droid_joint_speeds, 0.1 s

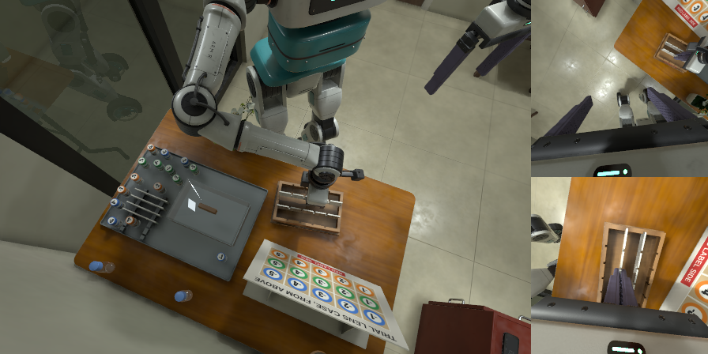R joints 77 40 -96 94 -101 76 -1, 474 -192 47, 1 0 -100, 84 -54 0, 3. L joints 106 32 -74 97 -72 112 -109, 420 133 380, 0 0 -100, 0 -100 0, 128. Torso joints 365. Base. Camera 652 -419 852, -34 15 -93, 38 93 1

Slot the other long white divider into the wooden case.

[-0.08, 0.00, -0.03, -0.04, -0.06, -0.08, -0.01, 1.00, 0.00, 0.00, 0.00, -0.01, 0.00, 0.00, -0.01, 0.00, 0.000, 0.000, 0.000, 0.00]
